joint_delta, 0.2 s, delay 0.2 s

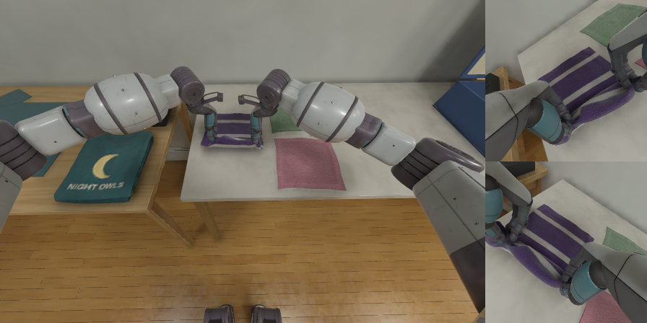R joints 82 33 -67 98 56 -86 54, 709 -56 64, -39 4 -92, 92 7 -39, 2, tips 24 51 151, 29 73 155, 5 73 154. L joints 91 42 -78 98 63 -77 53, 721 132 67, -38 -4 -92, -92 6 38, 1, tips 23 -49 152, 29 -72 154, 6 -71 153. Torso joints 473. Base. Head 0 54. Camera 192 0 623, 58 0 -81, 0 -100 0

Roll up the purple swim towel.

R515475508438559465465498t500516494i500485495m501494497 L512472505440560459461499t500482493i500513495m500505498 B500500500 E500501
